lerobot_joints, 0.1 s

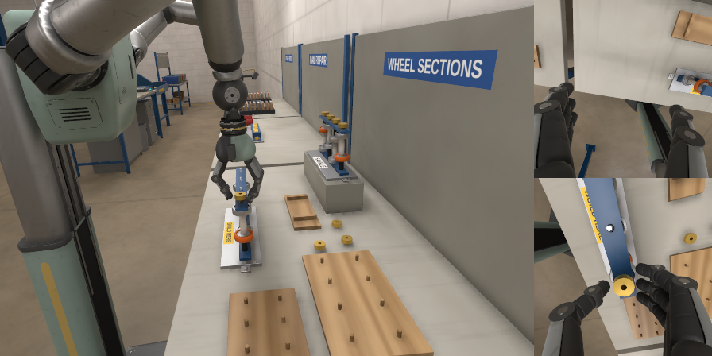R joints 119 35 -128 134 -59 3 -163, 383 -171 178, 1 0 -100, 97 -25 1, 36, tips 0 -28 145, 23 26 146, 0 26 146, -23 26 146. L joints 147 57 -140 125 -75 23 -121, 425 331 301, 0 0 -100, 0 -100 0, 126, tips 0 76 145, 23 -74 147, 0 -74 147, -23 -74 147. Torso joints 846. Base. Camera 332 -915 488, 15 93 -35, 98 -17 -5
{"right_j1.pos": 119.4, "right_j2.pos": 34.5, "right_j3.pos": -128.3, "right_j4.pos": 134.3, "right_j5.pos": -59.4, "right_j6.pos": 2.7, "right_j7.pos": -163.2, "right_grip.pos": 28, "right_thumb_x.pos": 0.0, "right_thumb_y.pos": -27.5, "right_thumb_z.pos": 144.8, "right_index_x.pos": 23.0, "right_index_y.pos": 25.7, "right_index_z.pos": 146.3, "right_middle_x.pos": 0.0, "right_middle_y.pos": 25.7, "right_middle_z.pos": 146.4, "right_ring_x.pos": -23.0, "right_ring_y.pos": 25.7, "right_ring_z.pos": 146.4, "left_j1.pos": 146.9, "left_j2.pos": 56.8, "left_j3.pos": -140.0, "left_j4.pos": 125.4, "left_j5.pos": -74.8, "left_j6.pos": 22.7, "left_j7.pos": -121.2, "left_grip.pos": 100, "left_thumb_x.pos": 0.0, "left_thumb_y.pos": 75.7, "left_thumb_z.pos": 144.9, "left_index_x.pos": 23.0, "left_index_y.pos": -74.0, "left_index_z.pos": 146.6, "left_middle_x.pos": 0.0, "left_middle_y.pos": -74.0, "left_middle_z.pos": 146.6, "left_ring_x.pos": -23.0, "left_ring_y.pos": -74.0, "left_ring_z.pos": 146.6, "t1.pos": 846.4, "forward.pos": 0.0, "left.pos": 0.0, "turn_left.pos": 0.0}

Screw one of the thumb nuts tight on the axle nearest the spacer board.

{"right_j1.pos": 119.4, "right_j2.pos": 34.6, "right_j3.pos": -128.3, "right_j4.pos": 134.2, "right_j5.pos": -59.3, "right_j6.pos": 2.8, "right_j7.pos": -163.0, "right_grip.pos": 28, "right_thumb_x.pos": 0.0, "right_thumb_y.pos": -26.6, "right_thumb_z.pos": 144.8, "right_index_x.pos": 23.0, "right_index_y.pos": 25.8, "right_index_z.pos": 146.3, "right_middle_x.pos": 0.0, "right_middle_y.pos": 25.6, "right_middle_z.pos": 146.4, "right_ring_x.pos": -23.0, "right_ring_y.pos": 25.8, "right_ring_z.pos": 146.4, "left_j1.pos": 147.0, "left_j2.pos": 56.7, "left_j3.pos": -140.0, "left_j4.pos": 125.4, "left_j5.pos": -74.8, "left_j6.pos": 22.8, "left_j7.pos": -121.2, "left_grip.pos": 100, "left_thumb_x.pos": 0.0, "left_thumb_y.pos": 75.7, "left_thumb_z.pos": 144.9, "left_index_x.pos": 23.0, "left_index_y.pos": -74.0, "left_index_z.pos": 146.6, "left_middle_x.pos": 0.0, "left_middle_y.pos": -74.0, "left_middle_z.pos": 146.6, "left_ring_x.pos": -23.0, "left_ring_y.pos": -74.0, "left_ring_z.pos": 146.6, "t1.pos": 846.3, "forward.pos": -0.1, "left.pos": 0.1, "turn_left.pos": 0.0}
